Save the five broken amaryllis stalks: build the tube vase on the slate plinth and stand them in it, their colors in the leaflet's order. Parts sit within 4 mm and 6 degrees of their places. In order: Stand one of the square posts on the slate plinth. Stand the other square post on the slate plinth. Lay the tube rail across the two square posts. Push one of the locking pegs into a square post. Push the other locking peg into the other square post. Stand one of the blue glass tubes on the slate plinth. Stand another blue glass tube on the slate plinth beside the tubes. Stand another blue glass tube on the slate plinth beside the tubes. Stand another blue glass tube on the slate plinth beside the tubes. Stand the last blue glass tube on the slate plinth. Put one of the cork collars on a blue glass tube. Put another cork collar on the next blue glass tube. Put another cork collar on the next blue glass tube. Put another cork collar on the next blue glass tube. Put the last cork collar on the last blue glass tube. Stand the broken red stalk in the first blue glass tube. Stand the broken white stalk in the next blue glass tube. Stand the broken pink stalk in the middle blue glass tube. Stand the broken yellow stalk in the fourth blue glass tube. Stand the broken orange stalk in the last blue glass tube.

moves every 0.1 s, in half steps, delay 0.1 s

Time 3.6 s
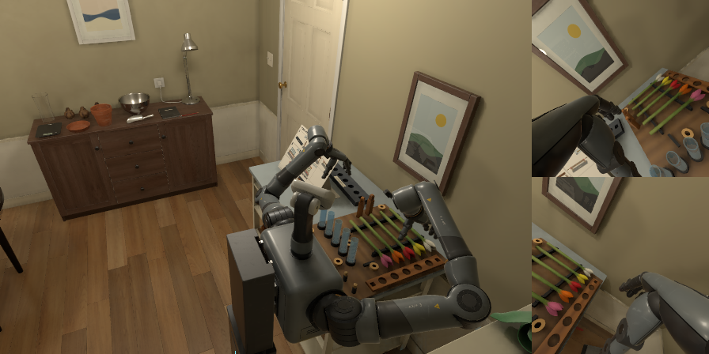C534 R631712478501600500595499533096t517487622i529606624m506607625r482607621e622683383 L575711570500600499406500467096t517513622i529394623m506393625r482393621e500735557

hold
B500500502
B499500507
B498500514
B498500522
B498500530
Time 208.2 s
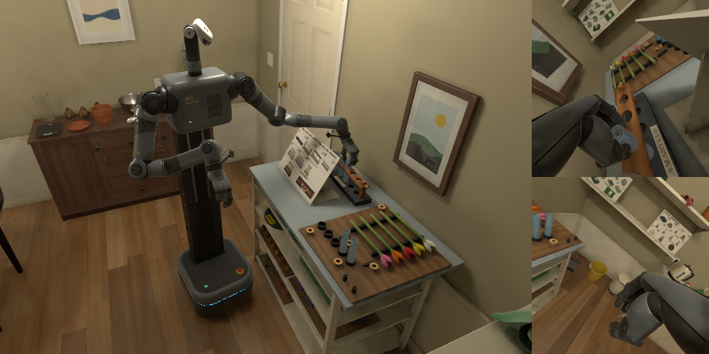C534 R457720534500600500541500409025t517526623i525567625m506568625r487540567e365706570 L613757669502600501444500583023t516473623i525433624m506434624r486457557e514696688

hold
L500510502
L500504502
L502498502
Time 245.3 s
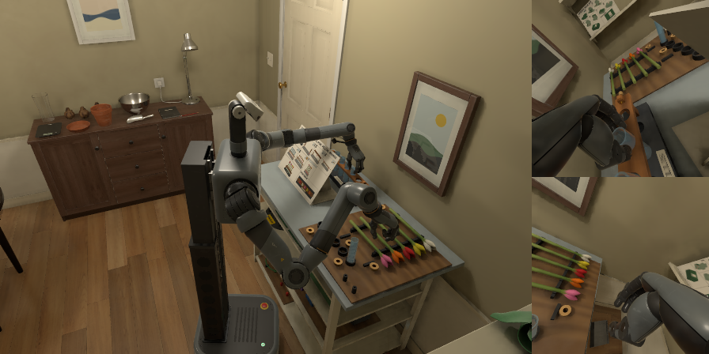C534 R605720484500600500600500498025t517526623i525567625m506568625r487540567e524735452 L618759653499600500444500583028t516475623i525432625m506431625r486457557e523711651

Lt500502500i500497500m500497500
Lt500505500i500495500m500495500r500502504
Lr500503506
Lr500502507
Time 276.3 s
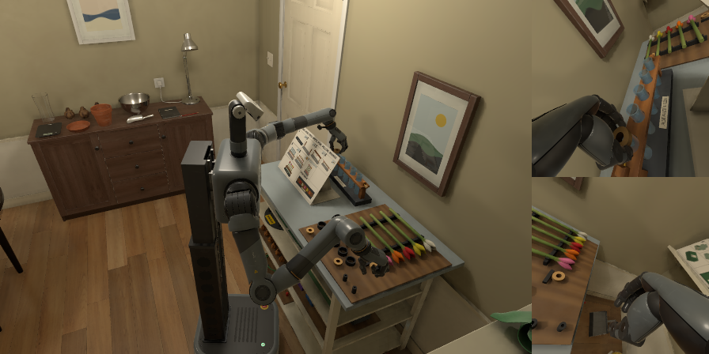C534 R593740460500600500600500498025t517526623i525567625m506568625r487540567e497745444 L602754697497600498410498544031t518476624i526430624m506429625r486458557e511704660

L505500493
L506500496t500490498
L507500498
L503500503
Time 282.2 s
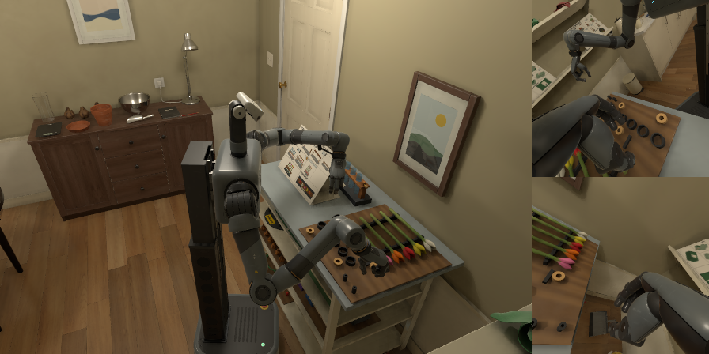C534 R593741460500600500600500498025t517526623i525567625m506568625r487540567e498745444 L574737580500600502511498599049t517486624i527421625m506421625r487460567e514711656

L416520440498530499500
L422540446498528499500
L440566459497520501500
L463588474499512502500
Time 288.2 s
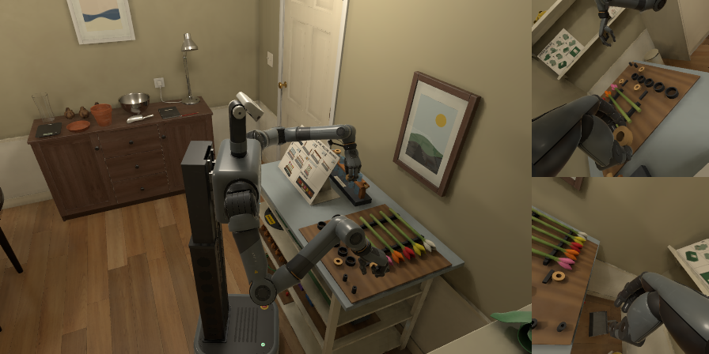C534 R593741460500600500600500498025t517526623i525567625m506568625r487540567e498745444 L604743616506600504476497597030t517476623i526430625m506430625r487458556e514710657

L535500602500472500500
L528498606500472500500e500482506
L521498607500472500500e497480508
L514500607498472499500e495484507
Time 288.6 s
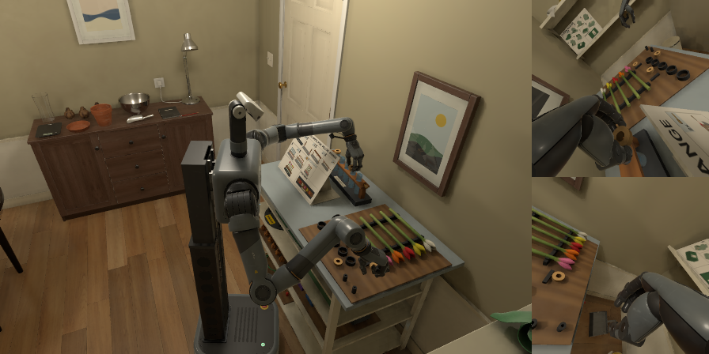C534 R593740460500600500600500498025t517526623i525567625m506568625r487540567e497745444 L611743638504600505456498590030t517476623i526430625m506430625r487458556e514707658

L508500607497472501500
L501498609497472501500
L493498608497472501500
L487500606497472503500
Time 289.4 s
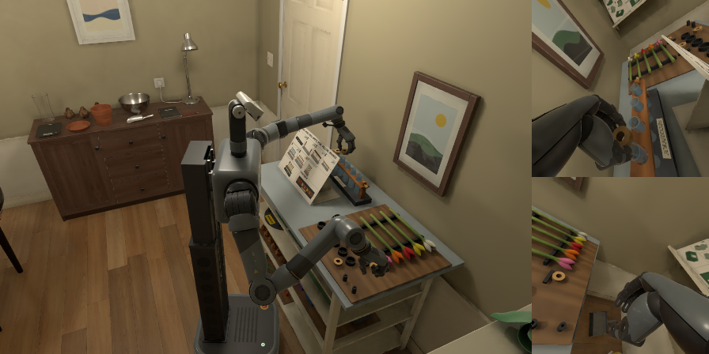C534 R593740460500600500600500498025t517526623i525567625m506568625r487540567e497745444 L608746681500600499425500566030t517476623i526430625m506430625r487458556e514702659

L500522506
hold
hold
hold
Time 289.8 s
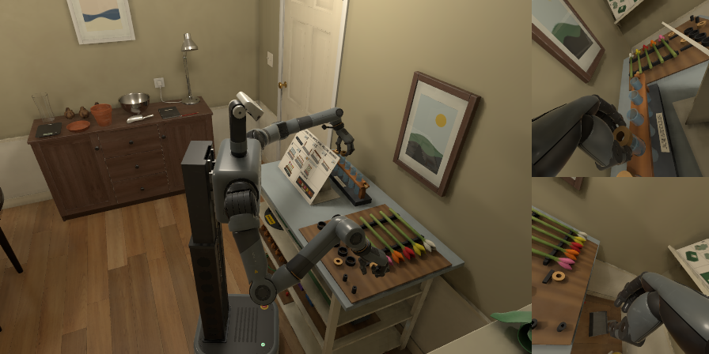C534 R593741460500600500600500498025t517526623i525567625m506568625r487540567e497745444 L608749683500600500424500565030t517476623i526430625m506430625r487458556e515703658

hold
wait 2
L498504499497500501500
L496508501494500504500
L497510501494500504500
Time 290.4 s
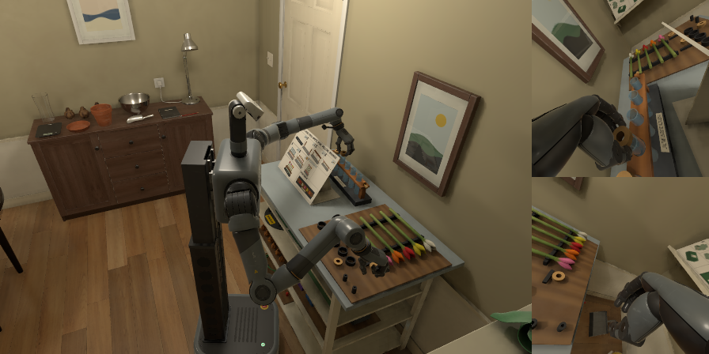C534 R593741460500600500600500498025t517526623i525567625m506568625r487540567e497745444 L608750683500600499424500565030t517476623i526430625m506430625r487458556e515703658

L497510501494500504500
L499508502
L502508501
L503508499
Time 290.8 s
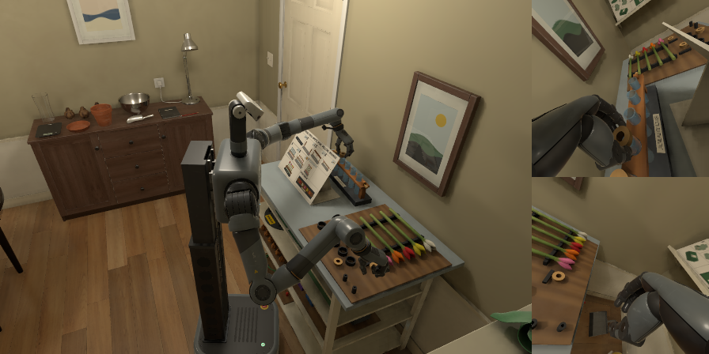C534 R593741460500600500600500498025t517526623i525567625m506568625r487540567e497745444 L608752683497600495424501565030t517476623i526430625m506430625r487458556e518703657

L503508499
L500508500
L500508500
Li499508498m500507498r500499500
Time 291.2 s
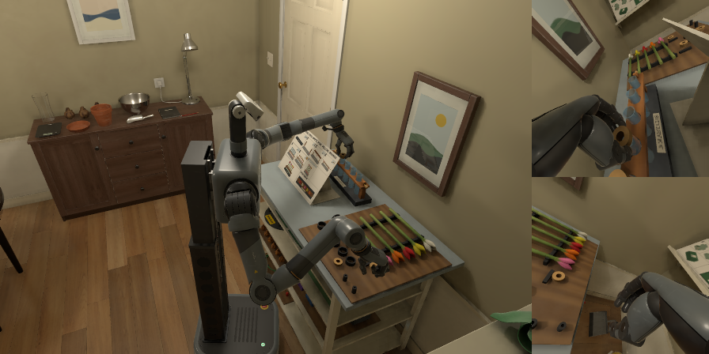C534 R593741460500600500600500498025t517526623i525567625m506568625r487540567e497745444 L608753683497600495424501565030t517476623i526430625m506430625r487458556e519703656

hold
hold
hold
hold
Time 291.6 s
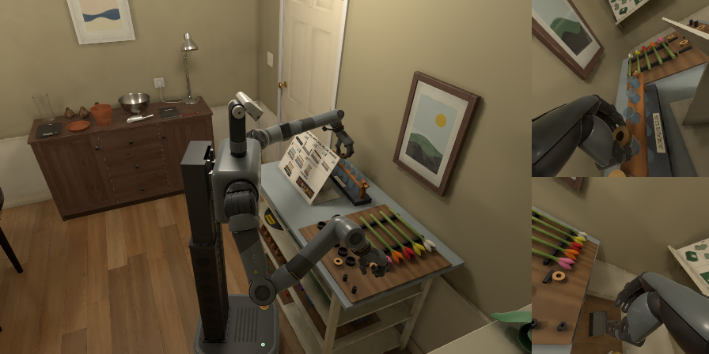C534 R593741460500600500600500498025t517526623i525567625m506568625r487540567e497745444 L608753682497600495424501565030t516476623i526430625m506430625r486457556e520704656

L499508497
L501508496
hold
L506500502
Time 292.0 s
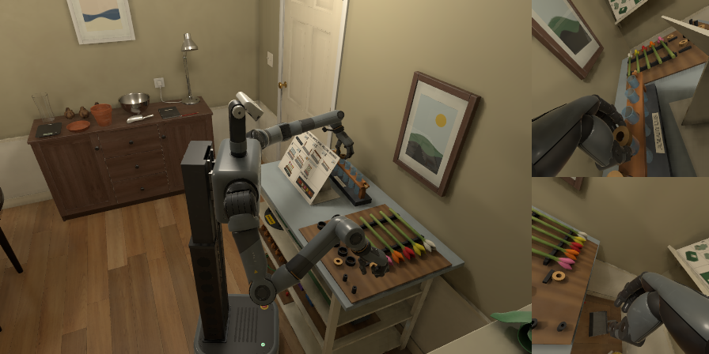C534 R593741460500600500600500498025t517526623i525567625m506568625r487540567e497745444 L608755682497600495424501565030t516476623i526430625m506430625r486457556e519704656

L502498505
L501498504
L499498504
L496500505
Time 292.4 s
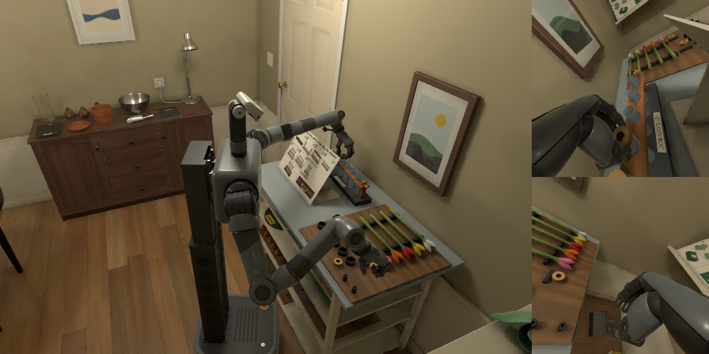C534 R593741460500600500600500498025t517526623i525567625m506568625r487540567e497745444 L609754683497600495424501565030t516476623i526430625m506430625r486457556e521704655

L494500504
L496500501
L494500498
L494500498
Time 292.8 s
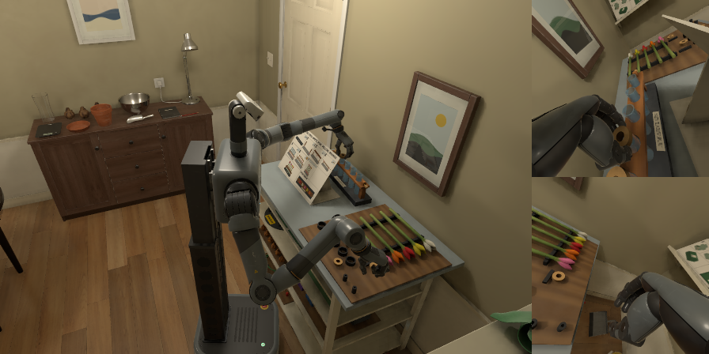C534 R593741460500600500600500498025t517526623i525567625m506568625r487540567e497745444 L608754683497600495424501565030t516476623i526430625m506430625r486457556e520704655

L497500497
L499500496
L500500494
L502500494
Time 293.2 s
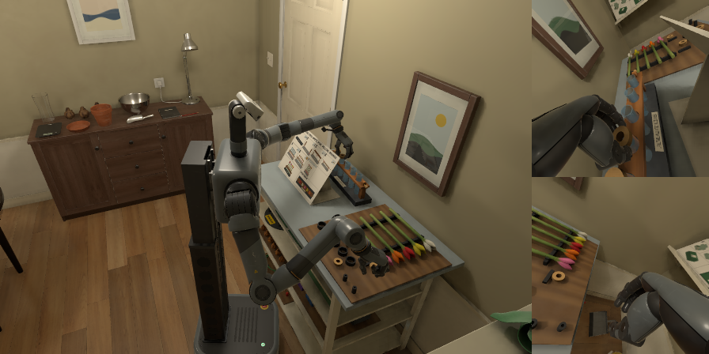C534 R593741460500600500600500498025t517526623i525567625m506568625r487540567e497745444 L607754683497600495424501565030t516476623i526430625m506430625r486457556e518704656

L503500497
L504500499
L503500503
L501500504
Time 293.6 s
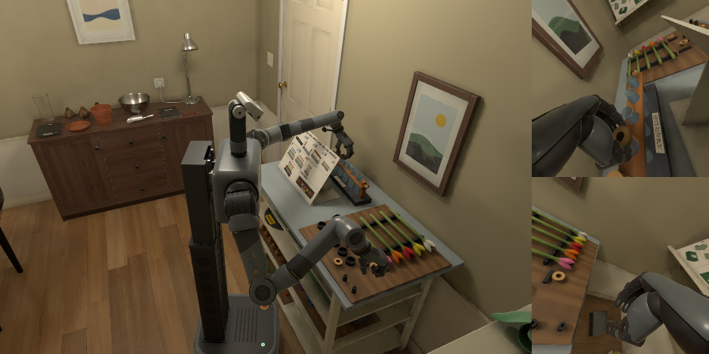C534 R593741460500600500600500498025t517526623i525567625m506568625r487540567e497745444 L608755682497600495424501565030t516476623i526430625m506430625r486457556e519704656

hold
hold
hold
L500502500
L500504500
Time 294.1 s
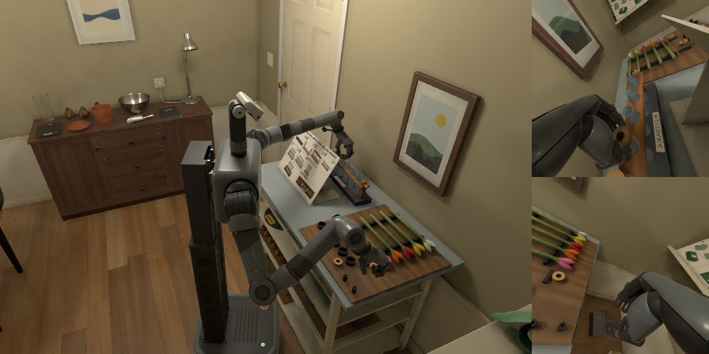C534 R593741460500600500600500498025t517526623i525567625m506568625r487540567e497745444 L608755683497600495424501565030t516476623i526430625m506430625r486457556e519704656

hold
hold
L498500499
hold
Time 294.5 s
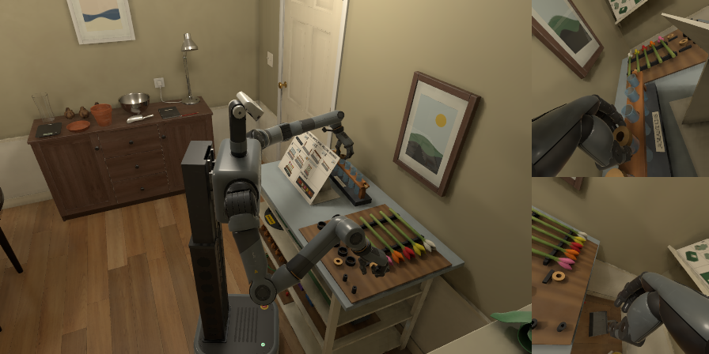C534 R593741460500600500600500498025t517526623i525567625m506568625r487540567e497745444 L608755683497600495424501565030t516476623i526430625m506430625r486457556e520704656

hold
hold
Lt502489498i500506499m500505499
Lt501496500i500502500m500502500
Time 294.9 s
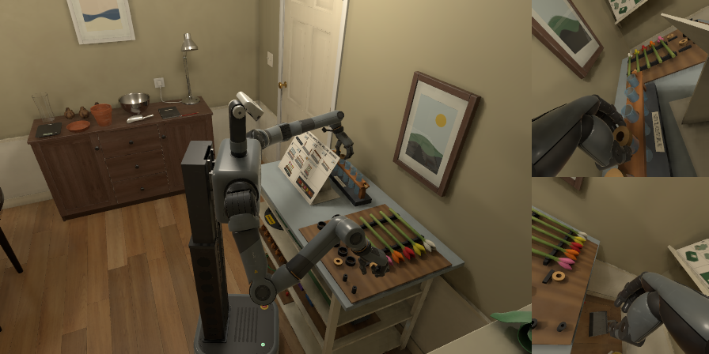C534 R593741460500600500600500498025t517526623i525567625m506568625r487540567e497745444 L608755683497600495424501565030t516476623i526430625m506430625r486457556e519704656

Lt500501500i500499500m500499500
Lt500501500i500499500m500499500
Lt500502500i500498500m500498500
Lt500502500i500498500m500497500
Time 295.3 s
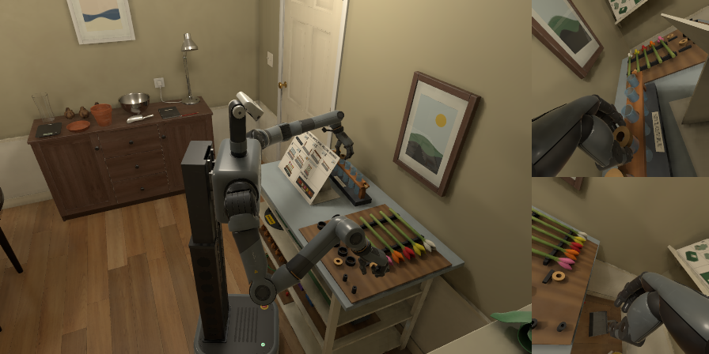C534 R593741460500600500600500498025t517526623i525567625m506568625r487540567e497745444 L608755683497600495424501565034t517478624i526428625m506429625r486457556e519704656

Lt500505500i501494500m500494500r500501502
Lt500505500r500501505
Lr500501505
Li500499500r500501505
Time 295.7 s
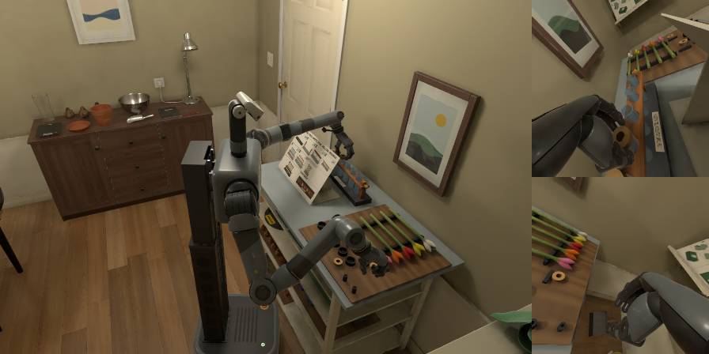C534 R593741460500600500600500498025t517526623i525567625m506568625r487540567e497745444 L608755683497600495424501565044t517483624i526423625m506423625r487458559e519704656

Lr500501505
Lr500501505
L500498500
L500486500
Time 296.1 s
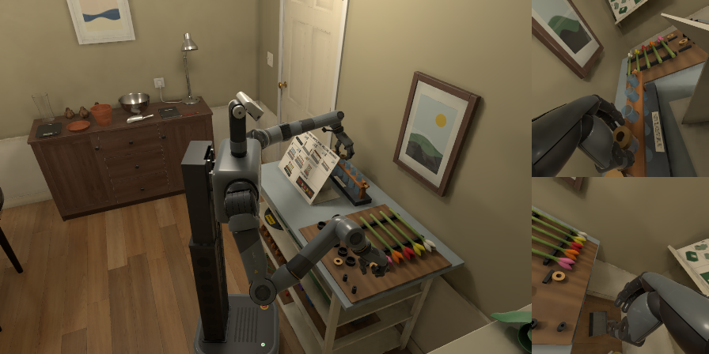C534 R593741460500600500600500498025t517526623i525567625m506568625r487540567e497745444 L608755683497600495424501565045t516484624i526422625m506423625r487459566e519704656

L499472502
L500468500
L498474499
L498486499
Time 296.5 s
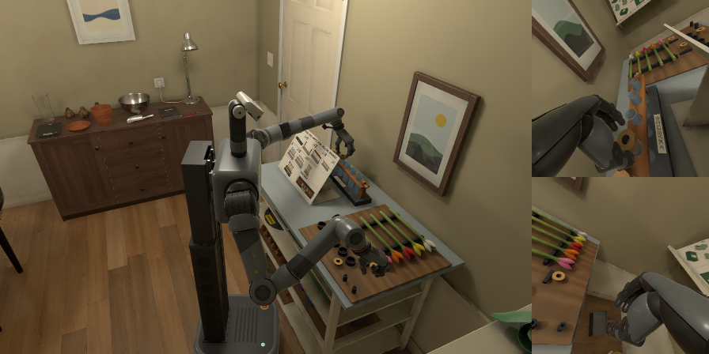C534 R593741460500600500600500498025t517526623i525567625m506568625r487540567e497745444 L608750683497600495424501565045t516484624i526422625m506423625r487459566e519703656

L500494500
hold
hold
L506502477501502503500t500502500i500498500m500498500
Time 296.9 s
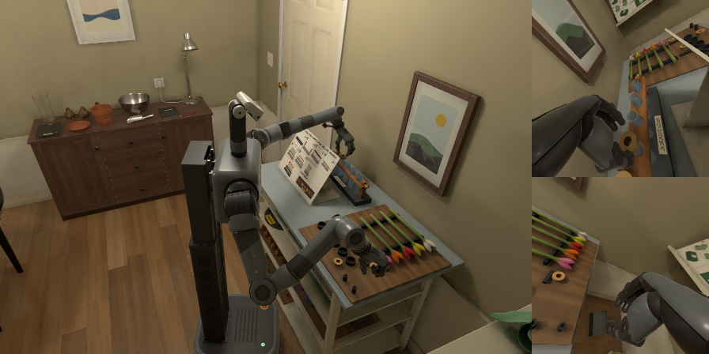C534 R593741460500600500600500498025t517526623i525567625m506568625r487540567e497745444 L608749683497600495424501565045t516484624i526422625m506423625r487459566e519702657

L516502450503502503500e494504506
L525500426506504506500
L529498408507506509500
L530500394507508509500
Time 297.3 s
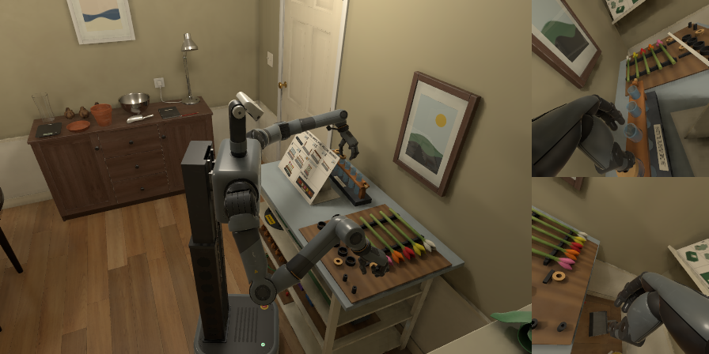C534 R593740460500600500600500498025t517526623i525567625m506568625r487540567e498745444 L612749671493600499426496567049t516485624i527421625m506421625r487459566e518703657

L531500392508508507500
L528500393506506506500
L524500394506506506500
L520500392507508505500
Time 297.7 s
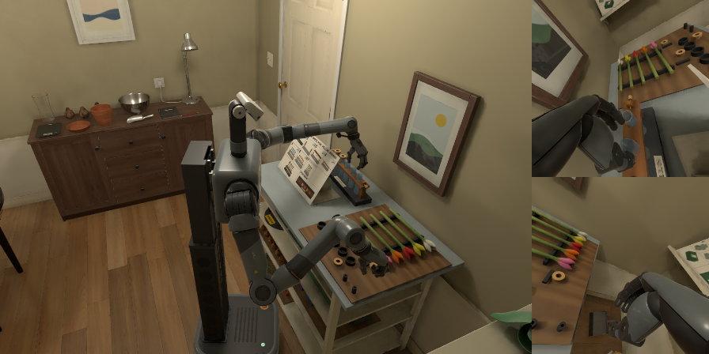C534 R593741460500600500600500498025t517526623i525567625m506568625r487540567e497745444 L618749648487599505430488570049t516486624i527421625m506421625r487459566e521706654

L516500391506508502500
L512500391504506501500
L507500392504506501500e522506480
L503500393504508499500
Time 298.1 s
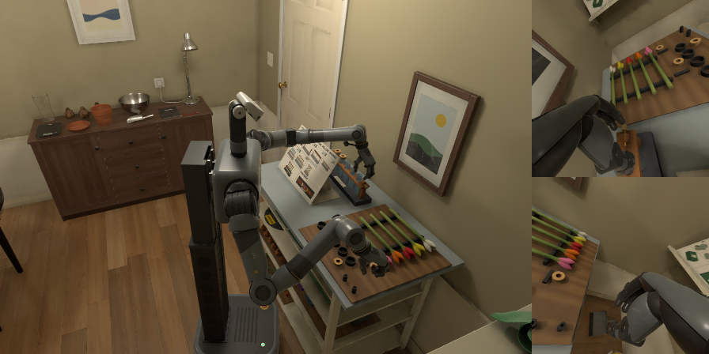C534 R593741460500600500600500498025t517526623i525567625m506568625r487540567e497745444 L621749625485598510434483573049t516486624i527421625m506421625r487459566e527708649

L498500393503508499500
L493500391501508498500
L488498391501508498500
L483500394501508498500
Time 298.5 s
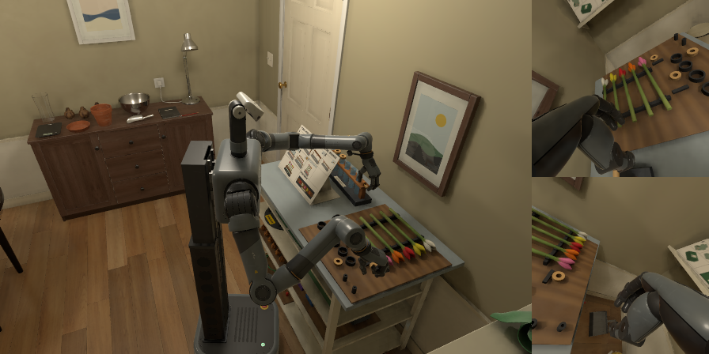C534 R593741460500600500600500498025t517526623i525567625m506568625r487540567e498745444 L621749602487598513438481577049t516486624i527421625m506421625r487459566e531711644

L479500394501508496500
L474500395499508496500
L470500395497508497500
L465500398497508497500
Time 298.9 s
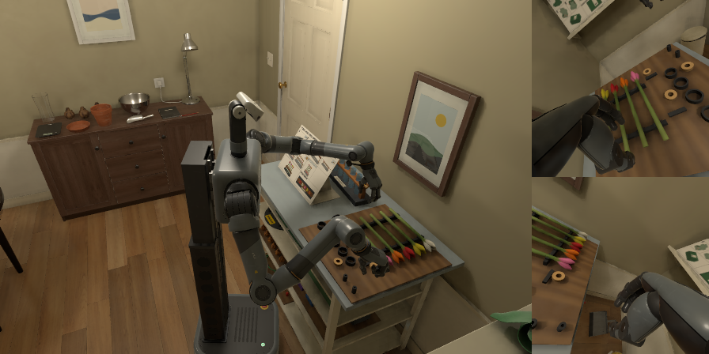C534 R593741460500600500600500498025t517526623i525567625m506568625r487540567e498745444 L616749579490598514443483580049t516486624i527421625m506421625r487459566e534714639

L460500398497508497500
L457500401495510496500e511512476
L452500404495510496500
L447500406493508495500
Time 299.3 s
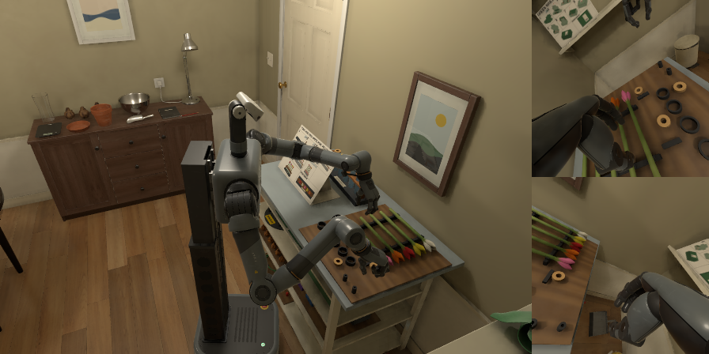C534 R593741460500600500600500498025t517526623i525567625m506568625r487540567e498745444 L608749557493599512448486584049t516486624i527421625m506421625r487459566e537717633

L444500409492508497500
L438500412492510497500
L436502413492510497500
L433504416492510497500
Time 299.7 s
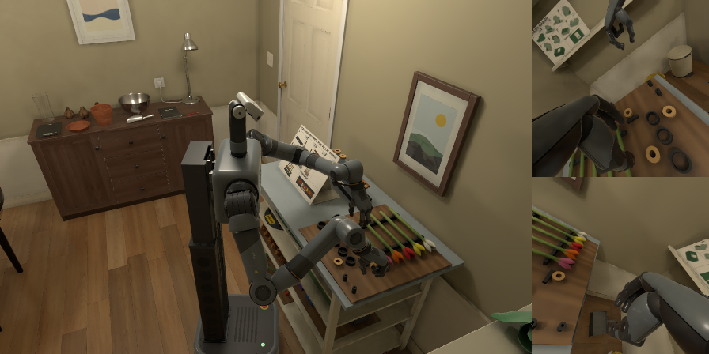C534 R593741460500600500600500498025t517526623i525567625m506568625r487540567e498745444 L595749537497600508453492588049t516486624i527421625m506421625r487459566e538721627

L432506418491510497500
L435520421491510497500
L442540430492508499500
L460568451494506500500
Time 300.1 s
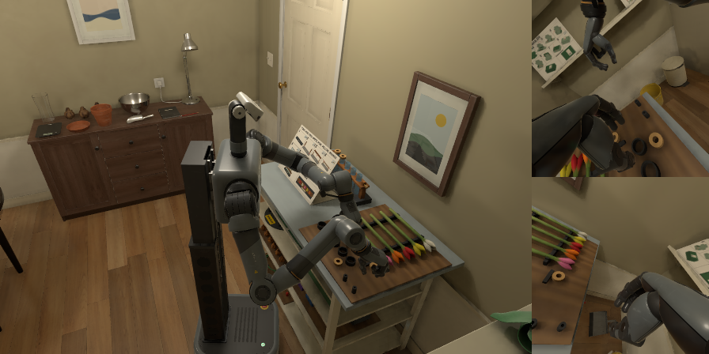C534 R593741460500600500600500498025t517526623i525567625m506568625r487540567e498745444 L581752519499600502459498591049t516486624i527421625m506421625r487459566e538727620

L479592475
L492598493
L498590499
L501570503
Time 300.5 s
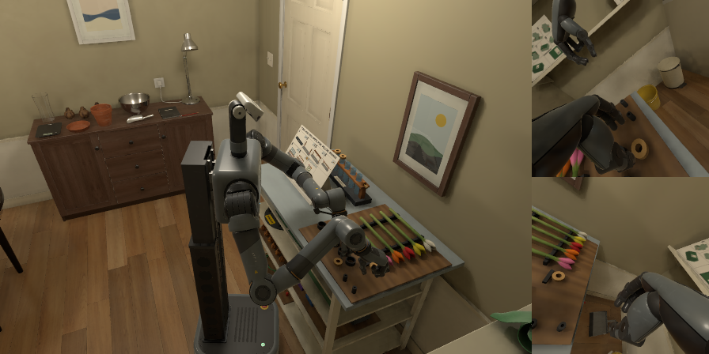C534 R593741460500600500600500498025t517526623i525567625m506568625r487540567e498745444 L577771514499600500461499592049t516486624i527420625m506421625r487459566e533734617

L499548502
L500524500
L500508500
hold
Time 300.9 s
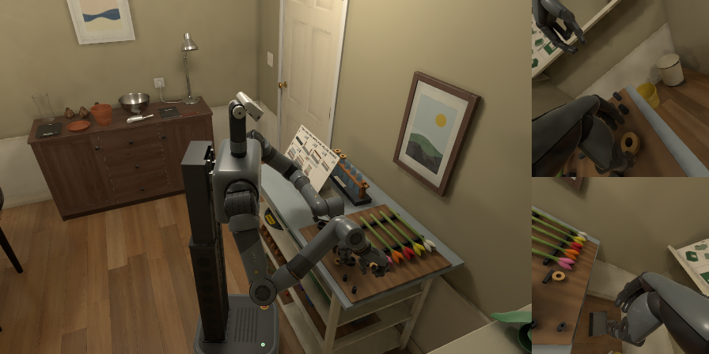C534 R593741460500600500600500498025t517526623i525567625m506568625r487540567e498745444 L577779514499600500461500592049t516486624i527420625m506421625r487459566e530738617

hold
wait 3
L500516500
L501532498
L499536497
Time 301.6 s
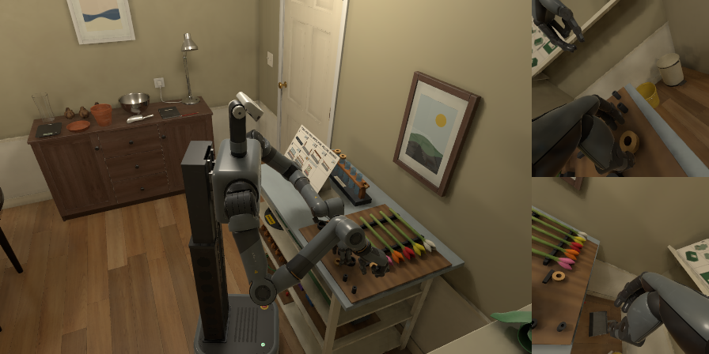C534 R593741460500600500600500498025t517526623i525567625m506568625r487540567e498745444 L577782514499600500461500592049t516486624i527420625m506421625r487459566e530738617

L498530499
L500518500
hold
hold
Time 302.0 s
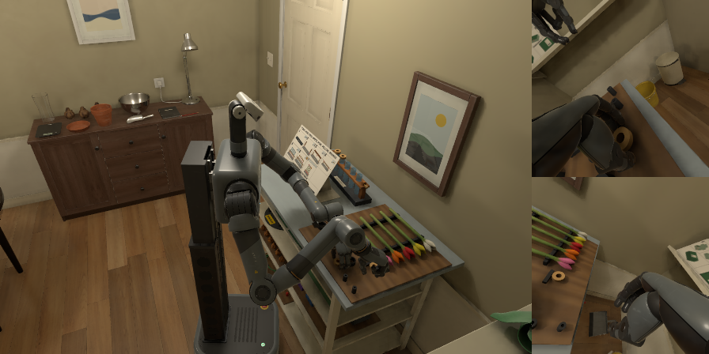C534 R593741460500600500600500498025t517526623i525567625m506568625r487540567e498745444 L577787513499600500461500592049t516486624i527420625m506421625r487459566e528740616

hold
Lt500494500i499506500m500506500
Lt500488500i499511500m500512500
Lt500488500i499512500m500512500
Lt501497499i500502499m500502499
Lt501493498i500502499m500503498r500500498
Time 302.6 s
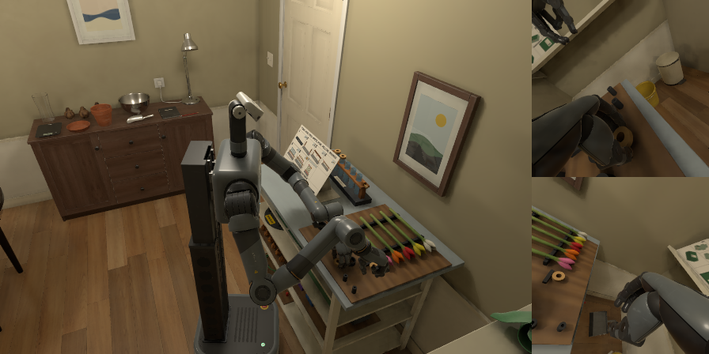C534 R593741460500600500600500498025t517526623i525567625m506568625r487540567e498745444 L577787513500600500461500592032t516478624i526430625m506430626r487459566e529740616

Lt502486496i500505498m500505497r500500497
Lt501485497i499507499m500507498
Li499508499m500507498r500500497
Lr500500497
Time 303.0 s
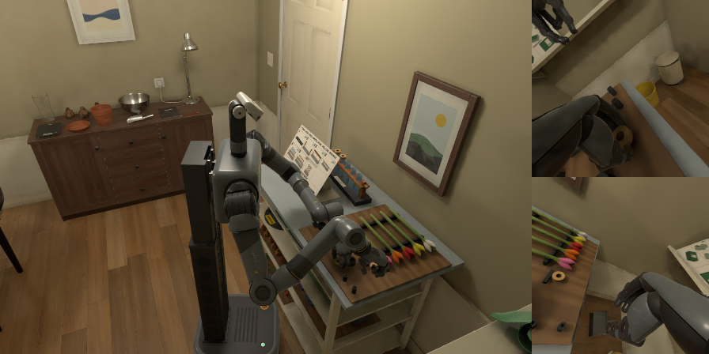C534 R593741460500600500600500498025t517526623i525567625m506568625r487540567e498745444 L577787513499600500461500592030t517476623i526429624m506430624r487459564e529740616

hold
Lt501486497m500507498r500500497
L499486502
L497464501
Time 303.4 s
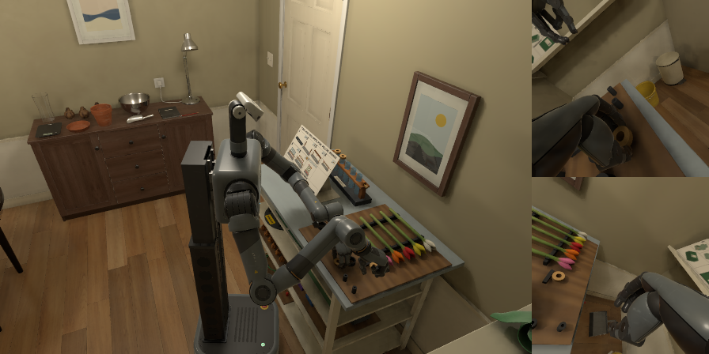C534 R593741460500600500600500498025t517526623i525567625m506568625r487540567e498745444 L577787513499600500461500592030t517476623i526429625m506430624r487459560e529740616

L498436499r500499497
L501410498
L500394500
L499390502
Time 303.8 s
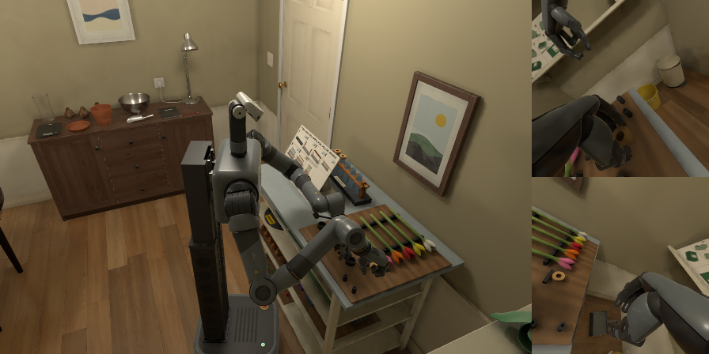C534 R593741460500600500600500498025t517526623i525567625m506568625r487540567e498745444 L577771513500600500461500592030t516476623i526429625m506430624r487458557e531736617

L505394510502498501500r500499499
L513398528
L523416553499496502500
L535444579499492502500
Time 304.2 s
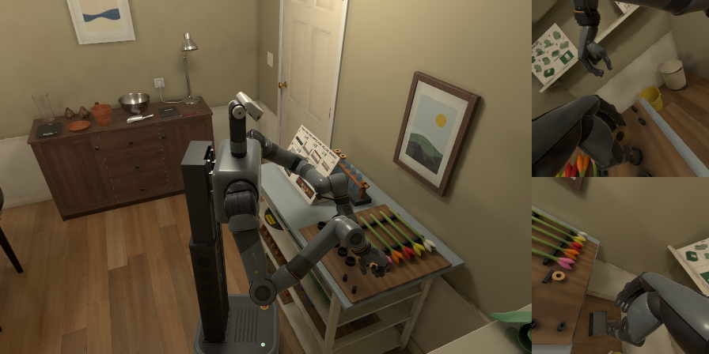C534 R593741460500600500600500498025t517526623i525567625m506568625r487540567e498745444 L579749518500600500460500592030t516476623i526429625m506430624r486457556e537729618

L542470594500492500500
L544488601500492500500
L544498601500492500500
L544500601502490501500
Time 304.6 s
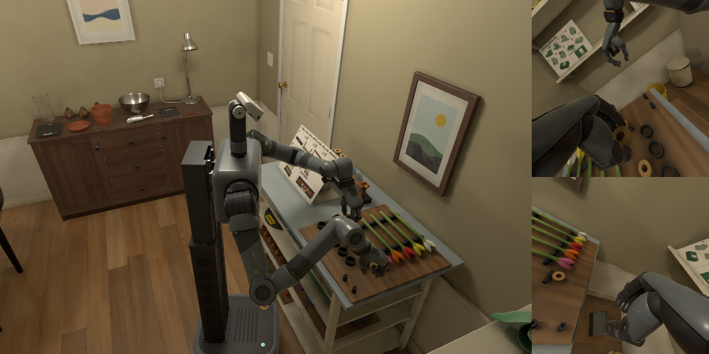C534 R593741460500600500600500498025t517526623i525567625m506568625r487540567e498745444 L588743538500600499454500589030t516476623i526429625m506430624r486457556e534725630

L544500601502490501500
L544500601500490500500
L542500602500492500500
L538500605502492501500
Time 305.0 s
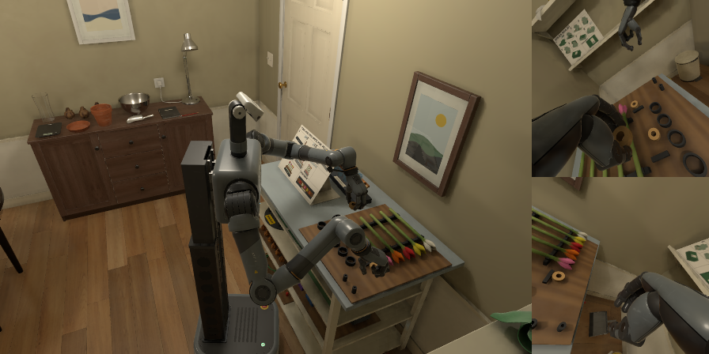C534 R593741460500600500600500498025t517526623i525567625m506568625r487540567e498745444 L597743560500600499448500585030t516476623i526429625m506430624r486457556e527722641

L536500607502490501500
L532500605500490500500
L529500606500490500500
L527498608502490501500
